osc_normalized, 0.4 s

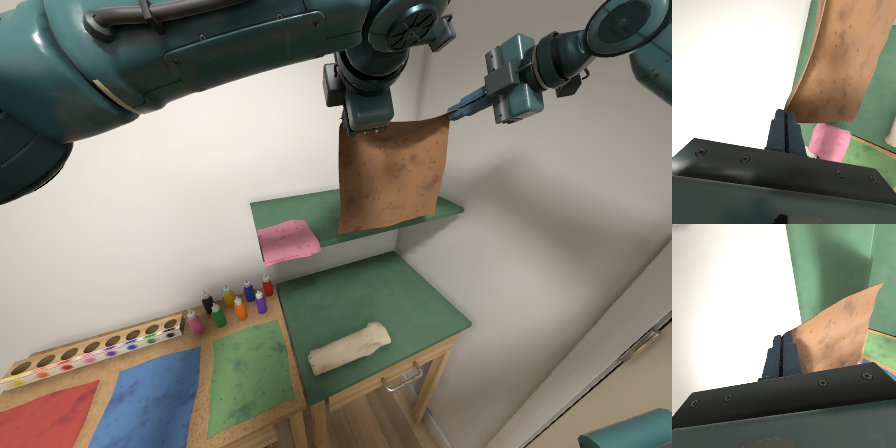R 545 -349 1430, 82 29 -49, -48 -9 -87, 2. L 503 -122 1426, 87 -8 -48, -49 -8 -87, 2. Base. Head -12 30. Camera 118 -19 1460, 85 -18 -50, -21 -98 0

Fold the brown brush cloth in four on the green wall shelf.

[-0.028, -0.012, -0.076, 0.004, 0.011, 0.000, 1.00, -0.029, -0.001, -0.079, -0.011, 0.014, -0.014, 1.00, 0.000, 0.000, 0.000, 0.000, 0.000]
